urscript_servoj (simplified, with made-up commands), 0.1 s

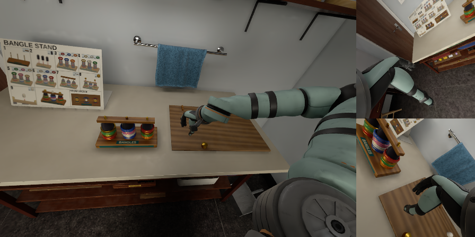R joints 103 109 -106 133 -143 56 -122, 456 -366 113, 1 0 -100, 99 -13 1, 40, tips 13 13 104, 17 65 105, 4 66 105. L joints -25 84 80 131 134 -111 68, 337 400 306, 0 0 -100, -100 0 0, 81, tips 13 10 103, 18 -89 104, 3 -90 105. Torso joints 161. Base. Head -37 31. Camera 187 -54 521, 55 -51 -66, -58 -80 14
right: servoj([1.7910, 1.9046, -1.8455, 2.3283, -2.4932, 0.9729, -2.1305])
right: rq_move(129)
right: set_thumb([0.013, 0.013, 0.104])
right: set_index([0.017, 0.065, 0.105])
right: set_middle([0.004, 0.066, 0.105])
left: servoj([-0.4385, 1.4638, 1.3930, 2.2886, 2.3346, -1.9412, 1.1932])
left: rq_move(0)
left: set_thumb([0.013, 0.010, 0.103])
left: set_index([0.018, -0.089, 0.104])
left: set_middle([0.003, -0.090, 0.105])
set_torso([0.161])
set_base([0.000, 0.000, 0.0000])
set_head([-0.6418, 0.5404])

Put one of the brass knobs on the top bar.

right: servoj([1.7072, 2.0251, -1.8969, 2.3186, -2.4550, 0.7607, -2.2192])
right: rq_move(128)
right: set_thumb([0.013, 0.012, 0.104])
right: set_index([0.017, 0.066, 0.105])
right: set_middle([0.004, 0.065, 0.105])
left: servoj([-0.4385, 1.4648, 1.3920, 2.2885, 2.3334, -1.9408, 1.1934])
set_head([-0.6403, 0.5410])
